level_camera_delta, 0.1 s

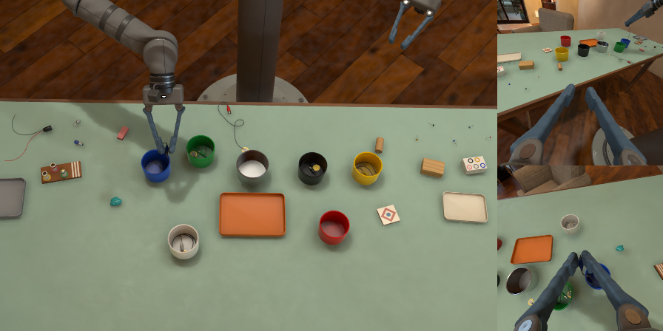R -170 1450 830, 4 72 -69, -100 0 -6, 8. L 483 1479 1219, -50 42 -76, -82 5 57, 23. Camera 2422, 3 88 47, 100 -3 0

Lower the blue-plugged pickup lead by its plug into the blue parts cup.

R481516469500500500498 L500500500
